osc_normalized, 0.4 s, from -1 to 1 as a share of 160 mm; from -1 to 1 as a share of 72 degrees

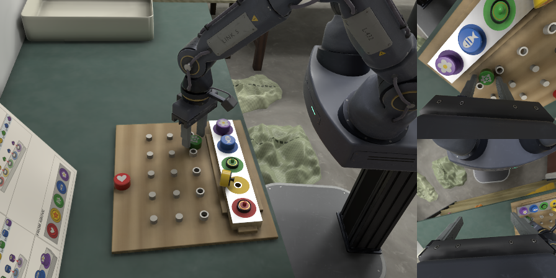R 312 -85 306, 0 0 -100, 0 100 0, 110. L 493 176 34, 0 0 -100, 61 79 0, 44. Base. Camera 491 890 679, -4 -74 -67, -100 -2 7

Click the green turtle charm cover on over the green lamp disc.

[0.000, 0.000, 0.000, 0.000, 0.000, 0.000, -1.00, -0.004, 0.001, -0.029, 0.000, 0.000, 0.000, 0.52, 0.000, 0.000, 0.000]
